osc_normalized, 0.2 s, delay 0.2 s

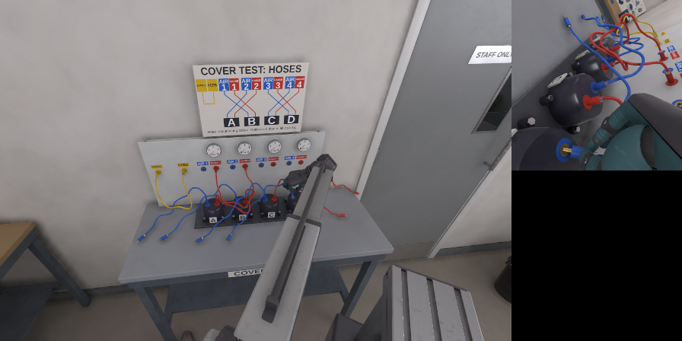R 197 -767 971, 17 -34 -92, 89 46 0, 7, tips 21 42 121, 21 54 121, 4 74 123, -13 74 120, -27 76 107. Base. Head -64 35. Camera -10 89 1696, 35 -74 -58, -90 -43 0

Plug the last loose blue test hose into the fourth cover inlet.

[0.000, 0.000, 0.000, 0.000, 0.000, 0.000, 1.00, 0.000, 0.000, 0.000, 0.000, 0.000, 0.000, 0.000, 0.000, 0.000, 0.000, 0.000, 0.000, 0.000, 0.000, 0.000, 0.000, 0.000, 0.000, 0.000, 0.000]
